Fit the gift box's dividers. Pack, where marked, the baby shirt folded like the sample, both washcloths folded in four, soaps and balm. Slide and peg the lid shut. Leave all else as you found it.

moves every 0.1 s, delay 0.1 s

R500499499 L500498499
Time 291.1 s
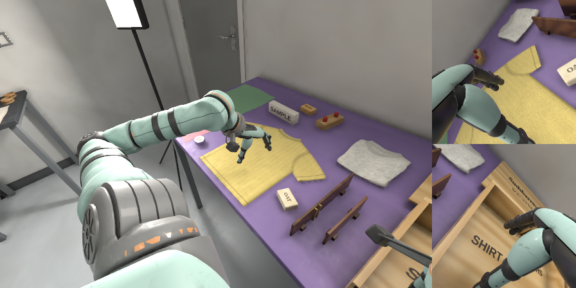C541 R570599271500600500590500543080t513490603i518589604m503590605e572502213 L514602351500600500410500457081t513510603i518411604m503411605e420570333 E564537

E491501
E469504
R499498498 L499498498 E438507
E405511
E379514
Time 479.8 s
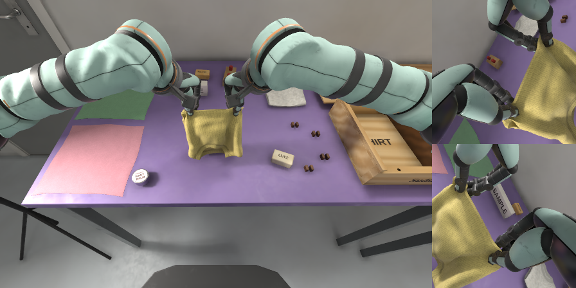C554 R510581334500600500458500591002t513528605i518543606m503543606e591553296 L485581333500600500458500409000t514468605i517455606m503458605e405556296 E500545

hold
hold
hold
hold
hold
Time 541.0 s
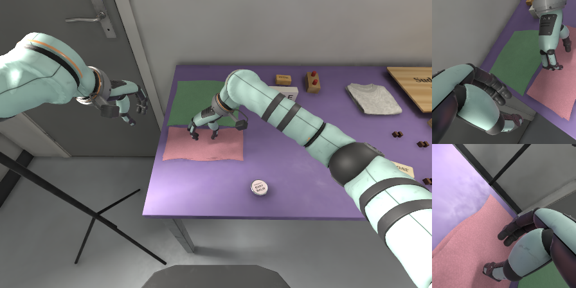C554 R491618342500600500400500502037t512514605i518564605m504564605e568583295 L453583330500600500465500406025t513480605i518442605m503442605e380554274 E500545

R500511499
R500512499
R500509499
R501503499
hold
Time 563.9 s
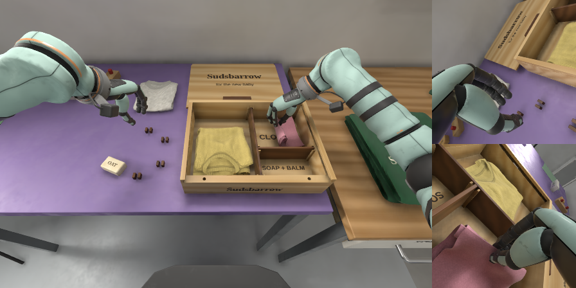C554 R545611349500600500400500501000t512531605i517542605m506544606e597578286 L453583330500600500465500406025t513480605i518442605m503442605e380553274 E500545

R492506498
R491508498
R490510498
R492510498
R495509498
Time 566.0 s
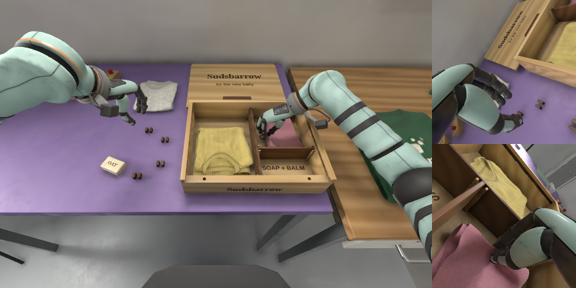C554 R539620346491600500400491503000t512531605i517542605m506544606e596585282 L453583330500600500465500406025t513480605i518442605m503442605e380554275 E500545

hold
R499499499
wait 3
R501498498t504528487i499485492m498490494
R503497498t502514494i500496497m498497497
R503497499t501499499i501511501m498507499
R503497499t501492499i500512500m499510499
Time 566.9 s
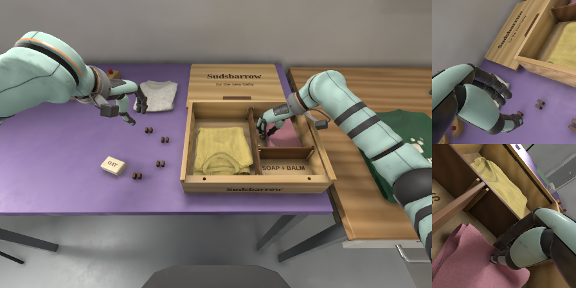C554 R539620346492600500400492503000t512531605i517543605m505545606e596585282 L453583330500600500465500406025t513480605i518442605m503442605e380553274 E500545

Rt501490500i500512500m499511500
Rt501492500m499507500
Rt500497500i500503500m500502500
hold
Ri500499500
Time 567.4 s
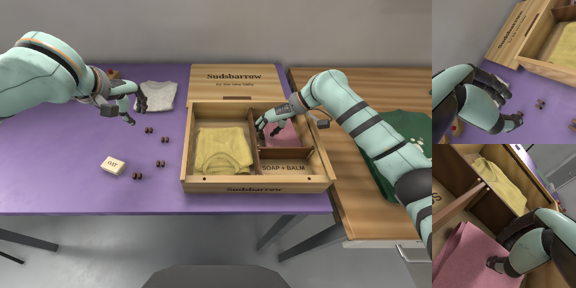C554 R540619346491600500400491503020t513523604i518556605m503556605e597585282 L453583330500600500465500406025t513480605i518442605m503442605e380554274 E500545

hold
hold
hold
R500493499
R501486499500500499500
R502479499
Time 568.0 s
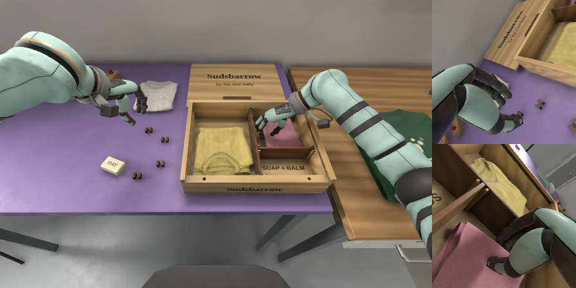C554 R540618346491600500400491503020t513523604i518555605m504555605e597584282 L453583330500600500465500406025t513480605i518442605m503442605e380553274 E500545

R502474499500501498500
R503470497500503498500
R504467495500506498500
R505468490499511498500
R506469487499516498500
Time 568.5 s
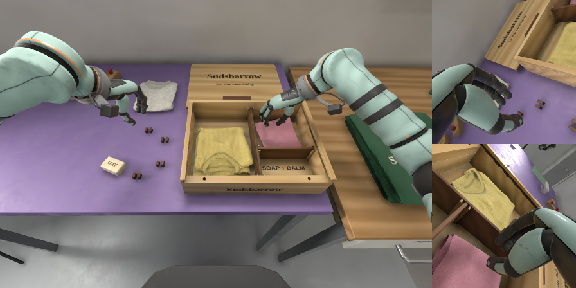C554 R541603344496600501401496510020t513523604i518555605m504555605e603575282 L453583330500600500465500406025t513480605i518442605m503442605e380553274 E500545

R506470486500518499500e518488490
R506471485499517499500
R506473486499516499500
R505476488499514499500
R504481491499511499500
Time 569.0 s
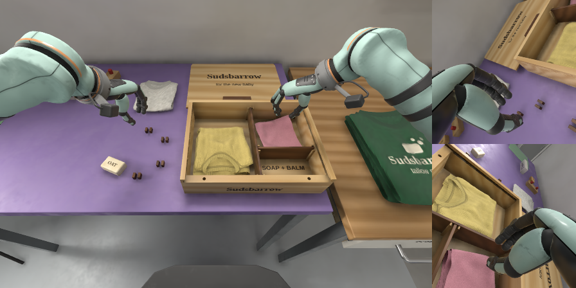C554 R545587337499600501409499541020t513523604i518555605m504555605e613566277 L453583330500600500465500406025t513480605i518442605m503442605e380554275 E500545

R502486494500508499500
R501492496
hold
hold
hold
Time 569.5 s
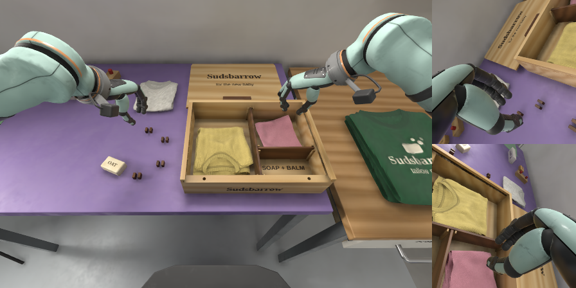C554 R546583335500600500413500550020t513523604i518555605m504555605e615563276 L453583331500600500465500406025t513480605i518442605m503442605e380554275 E500545

R502502502
R504507506
R506512511
R508516514
R510519517500500500500
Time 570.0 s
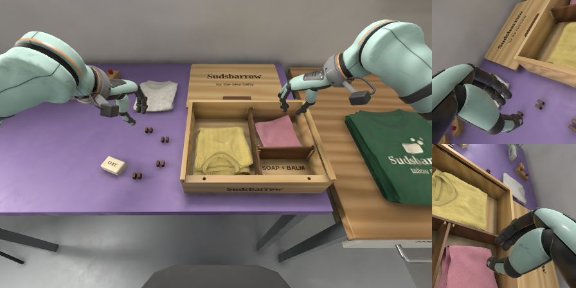C554 R548589340500600500413500550020t513523604i518555605m504555605e613566277 L453583331500600500465500406025t513480605i518442605m503442605e380554275 E500545

R510521518
R511522518
R511522518500501500500
R508523516
R507525513
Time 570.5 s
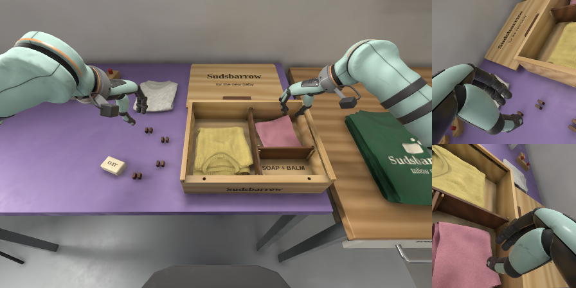C554 R554602350499600499414500550020t513523604i518555605m504555605e609573278 L453583330500600500465500406025t513480605i518442605m503442605e380553275 E500545

R504528508
R501530504
R501527501
R500524500
R499519500
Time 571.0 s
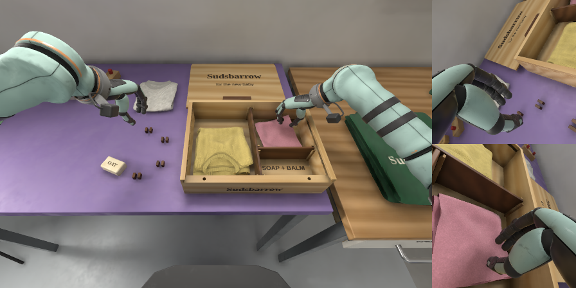C554 R555618353499600499414500550020t513523604i518555605m504555605e605581277 L453583330500600500465500406025t513480605i518442605m503442605e380553274 E500545

R500513500
R500506500
hold
hold
hold
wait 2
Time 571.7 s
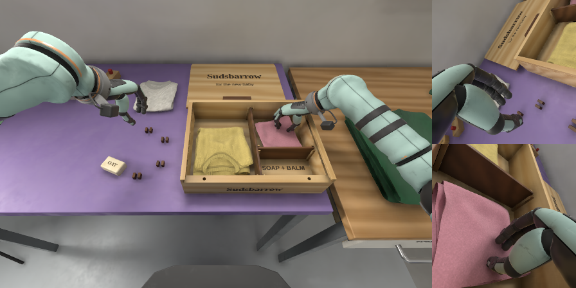C554 R555622354500600499414500550020t513523604i518555605m504555605e604583277 L453583330500600500465500406025t513480605i518442605m503442605e380553275 E500545

R500501498
R500504498
R500503499
hold
hold
hold
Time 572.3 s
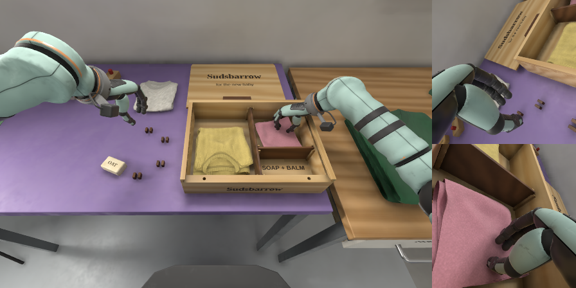C554 R555623354500600500414500550020t512523604i518555605m504555605e604583277 L453583331500600500465500406025t513480605i518442605m503442605e380554275 E500545

Rt501500501
R500500499
hold
hold
Rt501501500
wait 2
R501500497
R501500495
R501500493
R501500493t502499500
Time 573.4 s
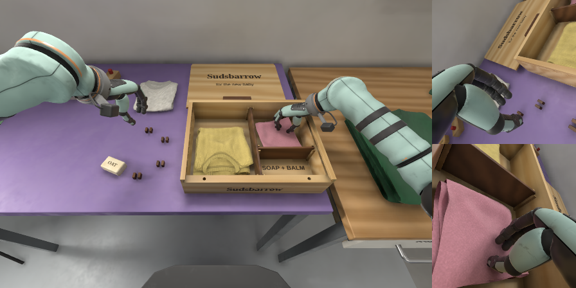C554 R555622352500600500414500550018t512525605i518555605m504555605e605583276 L453583330500600500465500406025t513480605i518442605m503442605e380554275 E500545

R501500493
R501500494t502498500
hold
R500500498t501497500
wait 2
R500493498t501494501i500503500m500503500 L502499501t500502500i500498500m500497500
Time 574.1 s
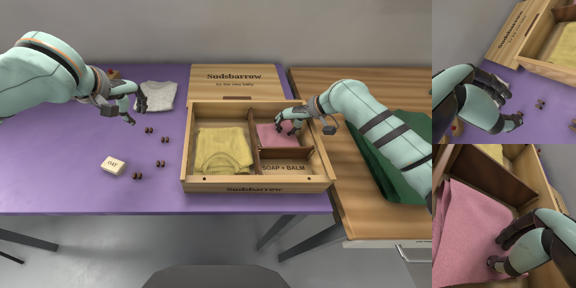C554 R555623351500600500414500550018t513524604i518555605m504555605e606584275 L453583330500600500465500406025t513480605i518442605m503442605e380554275 E500545

R500486498500501500500t501491501i500506500m500505500 L503499504500499500500
R500478499500502500500t500493500i500505500 L505500507500498500500i500498500
R499472499500503500500t499498500 L506501509500498500500
R498467499500504500500 L507501510500497500500
R496464499500505500500 L508501511501497500500
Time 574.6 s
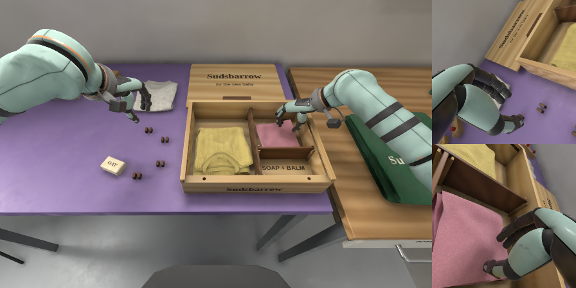C554 R555612350500600500416500554031t513517604i518561605m504560605e609577276 L455584334500600499467499405029t513482605i518440605m503439605e383555279 E500545

R490466500500508500500 L508501512501497500500
R482471501500512500500 L508501512500497500500
R475479502500514500500 L508501512500498500500
R471486502500516500500 L508501512501498500500
R470488502501516501500 L507501512501497500500
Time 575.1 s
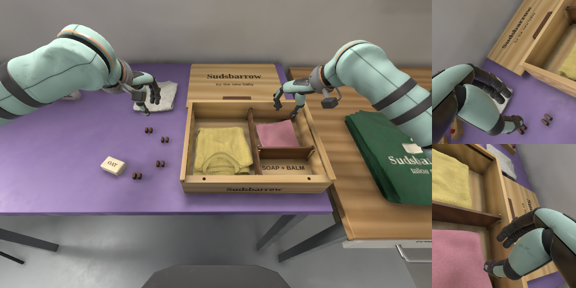C554 R546598352500600499428501570030t513518605i518561605m504560605e607570282 L460585342500600500472499404030t513482605i518440605m503439605e390557285 E500545

R471488502501516501500 L508501512500497500500
R471489502500517500500 L509501512500497500500
R470489502500517500500 L508501512501497500500
R470489502500516500500 L507501512501497500500
R470489502500516500500e473496518 L508501512500497500500
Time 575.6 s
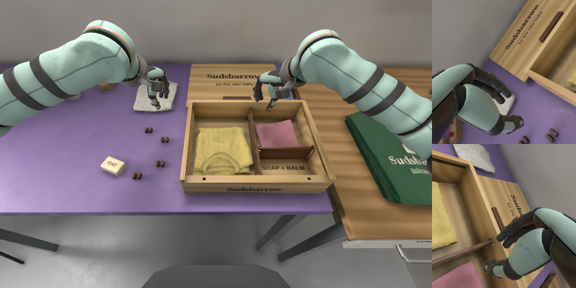C554 R531593353500600500451500587030t513518605i518561605m504560605e599567289 L464587348500600500477500403030t513482605i518440605m503439605e395558289 E500545

R473489501500515500500 L507500511
R476490501501514501500 L507500509501498500500
R481492501501511501500 L506500507
R487494500500507500500 L504499504501499500500
R494496499500504500500 L502499501500499500500
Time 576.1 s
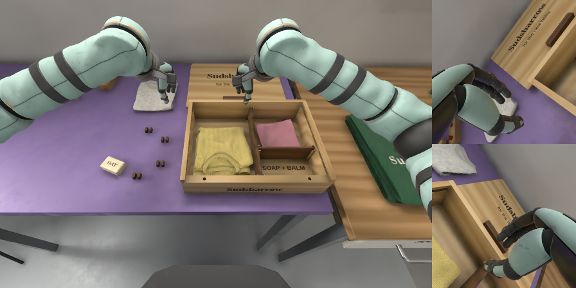C554 R517588355500600500477500597030t513518605i518561605m504560605e585563297 L468588355500600500482500402030t513482605i518440605m503439605e402559293 E500545

hold
hold
hold
hold
L500498499
B500503500
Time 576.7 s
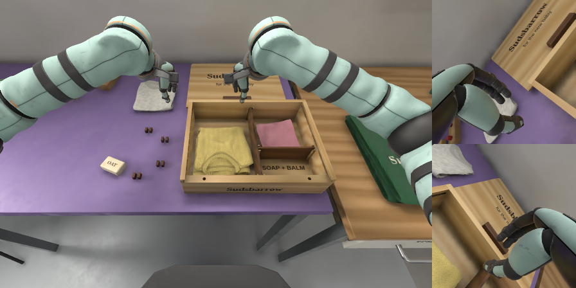C554 R516588355500600500479500598030t513518605i518561605m504560605e585562297 L468588355500600500482500402030t513482605i518440605m503439605e402559293 E500545

B500508500
B500514500
B500519500
R496498499 B501525500
B501530500
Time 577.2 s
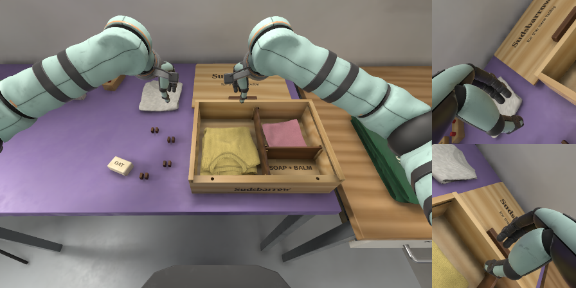C554 R516588355500600500479500598030t513518605i518561605m504560605e586563297 L468588355499600500482500402030t513482605i518440605m503439605e402558293 E500545

B500535500
B500540500
B501545500
B501549500
B501553501
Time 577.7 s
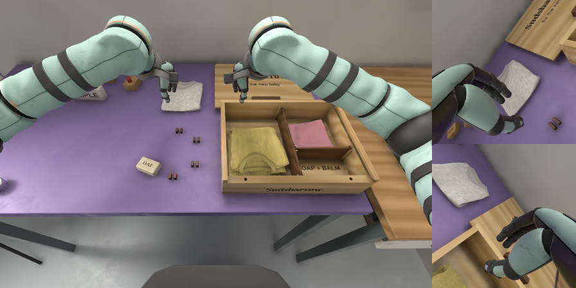C554 R516588355500600500479500598030t513518605i518561605m504560605e584563298 L468588355499600500482500402030t513482605i518440605m503439605e401558293 E500545

B501557501
B501560500
B501563500
B501566500
B501568500
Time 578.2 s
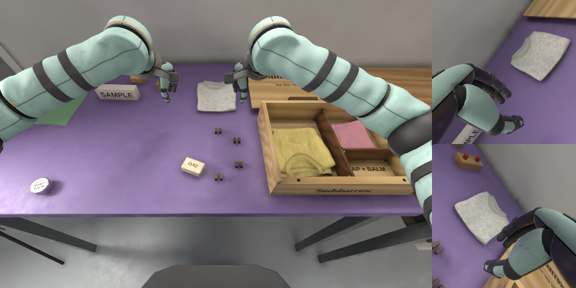C554 R516588355500600500479500598030t513518605i518561605m504560605e584563298 L468588355499600500482500402030t513482605i518440605m503439605e401558293 E500545

B501570501
B501571501
B501572500
B501572500
B501572500
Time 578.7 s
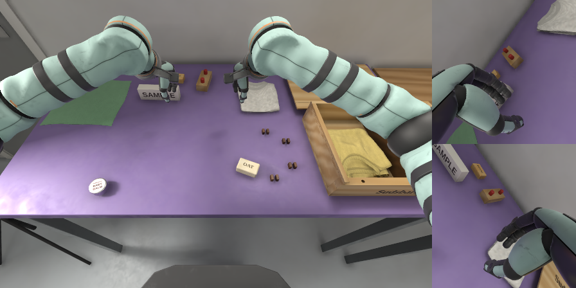C554 R516588355500600500479500598030t513518605i518561605m504560605e589562297 L468588355500600500482500402030t513482605i518440605m503439605e406558293 E500545

B501572500
B501571501
B501570501
B501569500
B501566500
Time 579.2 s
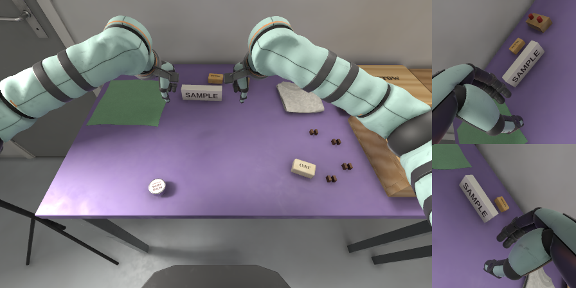C554 R516588355500600500479500598030t513518605i518561605m504560605e585562297 L468588355500600500482500402030t513482605i518440605m503439605e402558293 E500545

B501563500
B501561500
B501557500
B501553501
B500549501
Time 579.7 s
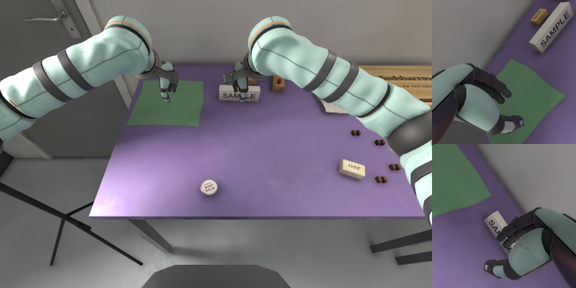C554 R516588355500600500479500598030t513518605i518561605m504560605e588562297 L468588355500600500482500402030t513482605i518440605m503439605e405558293 E500545

B500546500
B501541500
B501536500
B500530500
B500525500
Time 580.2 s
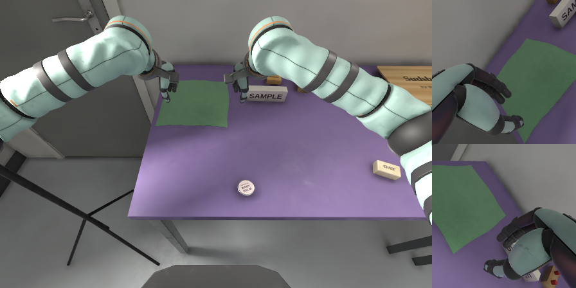C554 R516588355500600500479500598030t513518605i518561605m504560605e586562297 L469588355500600500482500402030t513482605i518440605m503439605e403558293 E500545

B500520500
B500515500
B500509500
hold
hold
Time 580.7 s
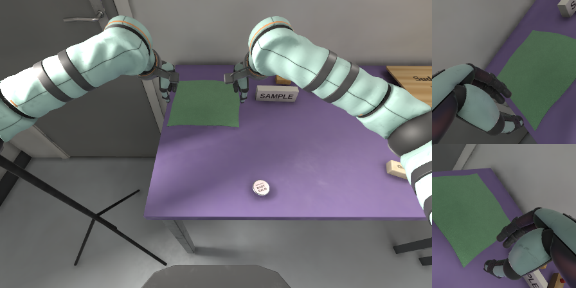C554 R516588355500600500479500598030t513518605i518561605m504560605e586563297 L469588355500600500482500402030t513482605i518440605m503439605e403558293 E500545

hold
R500502503500501500500 L501502504
R498506509 L498506509500499500500
R498510515500502500500 L498510515500498500500
R499513520500504500500 L499514521500498500500
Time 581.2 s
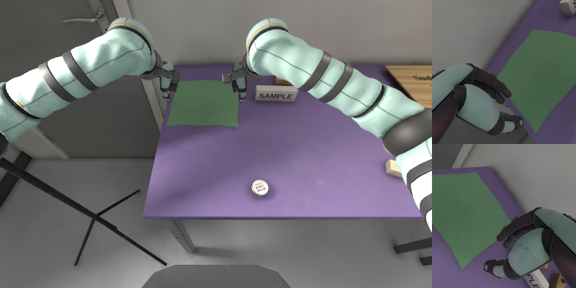C554 R516591359500600500481500598030t513518605i518561605m504560605e582564298 L468591359500600499484499401030t513482605i518440605m503439605e404560294 E500545

R499516524500504500500 L499516525501497500500
R499518526501504500500 L500518526501497500500
R498519526501504500500 L500519527501497500500
R498519526501504500500 L499518527501497500500
R498519526501504500500 L499519527501497500500
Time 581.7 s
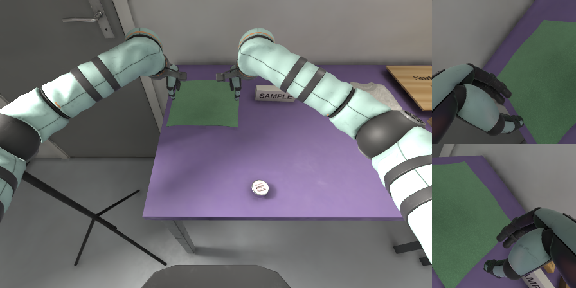C554 R515602374500600499489501599030t513518605i518561605m504560605e572567300 L468601374499600499489499401030t513482605i518440605m503439605e414565298 E500545

R498519526501504501500 L500520526501497500500
R499522524501504501500 L500522524
R500524520 L500524521501498500500
R500523517502502500500 L500523518
R500522514 L500521514501499500500
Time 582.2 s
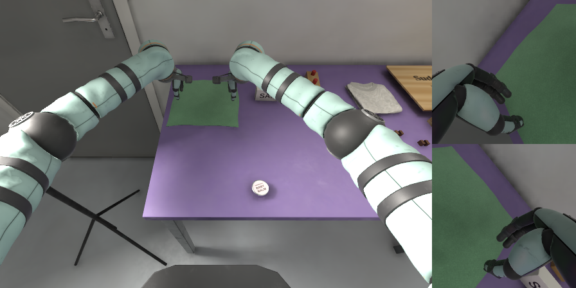C554 R514615386499600499495501600030t513518605i518561605m504560605e557568301 L467615388500600499493499400030t513482605i518440605m503439605e427568300 E500545

R500517509 L500517510
R500511505 L501511506501499500500
R501504501 L501504502
L500500499
hold
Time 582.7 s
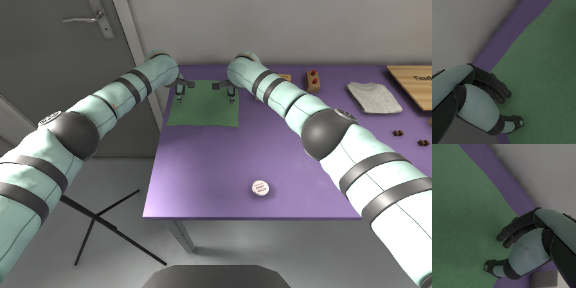C554 R514621390499600500495500600030t513518605i518561605m504560605e549567301 L468621392500600499494499400030t513482605i518440605m503439605e435568301 E500545

R500498497
hold
hold
hold
R501498497
L500497496
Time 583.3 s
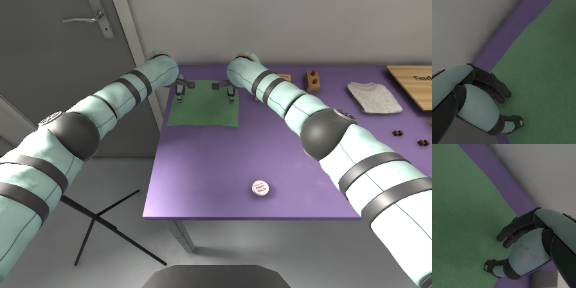C554 R514621390499600500495500600030t513518605i518561605m504560605e549567301 L468621392500600500494500400030t513482605i518440605m503439605e435569301 E500545

L499497496
hold
hold
hold
R501499497 L500500498
R501501497500501499500 L500502499
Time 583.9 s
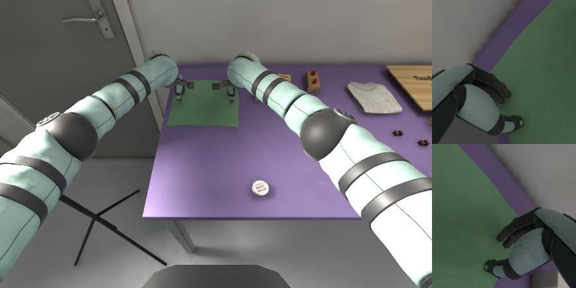C554 R514621390499600500495500600030t513518605i518561605m504560605e549567301 L467621391500600500494500400030t513482605i518440605m503439605e434569301 E500545

R501502497 L500503500
R500502497 L500503499501500500500
L500501498
hold
hold
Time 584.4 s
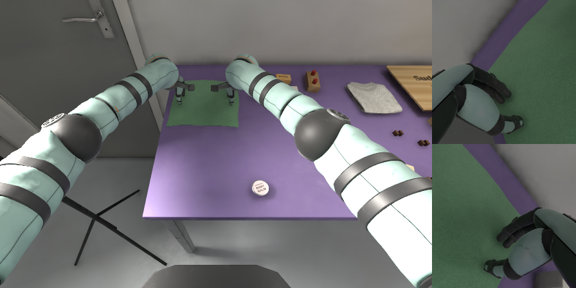C554 R513623391500600500496500600030t513518605i518561605m504560605e546567300 L467623392500600500494500400030t513482605i518440605m503439605e435569301 E500545

R502498496
hold
R501500496 L500500498
R501504497 L500503498
R501506497 L500503497
R501504496500500500500 L500499497
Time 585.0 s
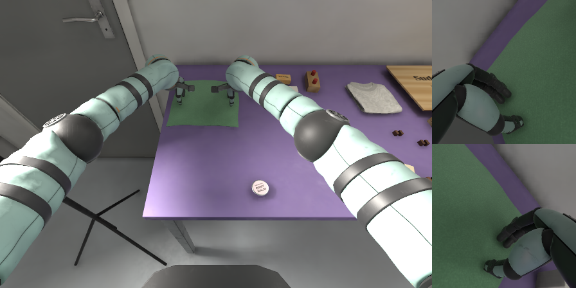C554 R514625391500600500496500600030t513518605i518561605m504560605e545567300 L467624392500600500494500400030t513482605i518440605m503439605e436570301 E500545

Rt500501500 L500498498
L501500499
R501502497m500501501 L501501499
hold
hold
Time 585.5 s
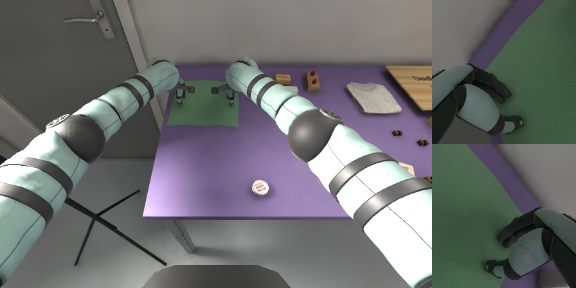C554 R513625391500600500496500600030t512518604i518561605m504560605e542566300 L467625392500600500494500400030t513482605i518440605m503439605e437570301 E500545

hold
L500500499
R502501497
Ri500499500 L500501498
R501501497
hold
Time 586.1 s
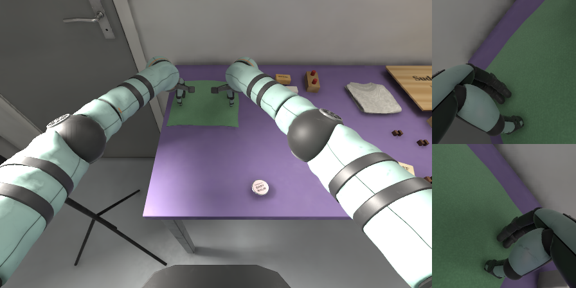C554 R514625391500600500496500600029t513518604i518561605m504560605e542566301 L467625393500600500494500400030t513482604i518440605m503439605e437570302 E500545

Rt501500500 Lt500501500
Rm499502500 Lm500500501
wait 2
Rt500505500i500495500m500496500 Lt500496500i500504500m500505500
hold
Lt500495500i500505500m500505500
Rt500505500i500495500m500496500 Lt500496500i500505500m500505500
